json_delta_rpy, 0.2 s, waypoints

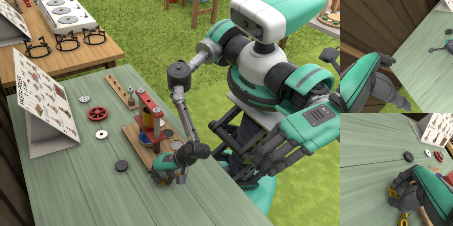R 557 95 777, 0 0 -100, 64 -77 0, 15, tips 15 28 124, 24 59 125, 6 57 126, -10 41 66, -21 39 60. L 459 398 1185, 0 0 -100, -95 30 0, 96, tips 15 12 123, 21 -106 124, 4 -106 125, -13 -107 122, -28 -104 102. Base. Camera 836 561 1592, -40 -63 -67, -86 51 3

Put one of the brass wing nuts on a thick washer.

{"right": {"position": {"x": 0.0, "y": 0.1, "z": -0.1}, "grip": 0.00, "thumb": {"thumb_x": -0.1, "thumb_y": 11.2, "thumb_z": -2.0}, "index": {"index_x": -1.0, "index_y": -3.9, "index_z": -1.0}, "middle": {"middle_x": 0.0, "middle_y": -0.4, "middle_z": -0.7}, "ring": {"ring_x": 0.0, "ring_y": 0.0, "ring_z": -2.5}, "little": {"little_x": 0.5, "little_y": 0.0, "little_z": -2.5}}, "left": {"position": {"x": -0.1, "y": -0.1, "z": 0.1}}, "base": {"forward": -0.1, "left": -0.1, "turn_left": 0.0}}
